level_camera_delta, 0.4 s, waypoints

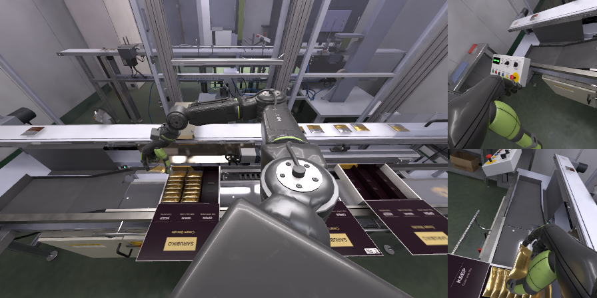R -250 452 342, 0 92 -38, -98 8 19, 46, tips 16 4 124, 15 86 125, 6 44 68, -10 41 61, -22 40 55. L -495 265 -53, 0 100 0, 83 0 -56, 96, tips 15 12 123, 21 -106 124, 4 -106 125, -13 -107 122, -28 -104 102. Base. Head -56 45. Camera 625, 0 71 71, 100 0 0

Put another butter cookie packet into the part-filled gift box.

R501500500500500500485t500505500i501496500m500500500r500500500l500500500 L501500501500500500500 B406438500 E501500
